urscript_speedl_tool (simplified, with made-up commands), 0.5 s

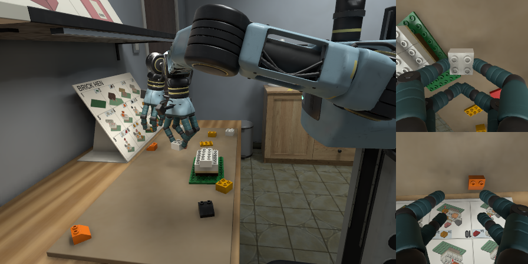R -177 258 867, -17 98 3, -20 0 -98, 46, tips 18 -31 131, 19 31 131, -19 31 131, -19 -31 131. L -58 263 702, 1 100 -2, -80 2 60, 24, tips 19 19 129, 19 -21 131, -19 -5 125, -19 4 125. Base. Camera 1157, -1 32 95, 100 4 0

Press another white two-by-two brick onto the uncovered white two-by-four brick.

right: speedl(in_tool([0.000, 0.000, 0.000, 0.00, 0.00, 0.00]), a=5)
right: rq_move(151)
right: set_thumb([0.000, 0.000, 0.000])
right: set_index([0.000, 0.000, 0.000])
right: set_middle([0.000, 0.000, 0.000])
right: set_ring([0.000, 0.000, 0.000])
left: speedl(in_tool([-0.059, -0.104, 0.010, 0.04, -0.05, -0.84]), a=5)
left: rq_move(235)
left: set_thumb([0.000, 0.000, 0.000])
left: set_index([0.000, 0.000, 0.000])
left: set_middle([0.000, 0.000, 0.000])
left: set_ring([0.000, 0.000, 0.000])
set_base([0.000, 0.000, 0.000])
